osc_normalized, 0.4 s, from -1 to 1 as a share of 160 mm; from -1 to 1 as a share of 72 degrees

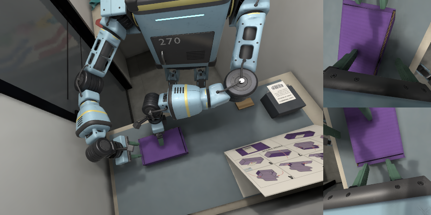R 537 -204 92, -13 37 -92, 94 34 0, 45. L 453 -110 86, 34 -4 -94, -88 -37 -30, 100. Base. Camera 602 56 798, -37 -21 -91, -9 98 -19

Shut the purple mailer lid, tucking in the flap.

[0.000, 0.000, 0.000, 0.000, 0.000, 0.000, 0.18, -0.014, -0.005, -0.059, 0.000, 0.000, 0.000, -0.81, 0.000, 0.000, 0.000]
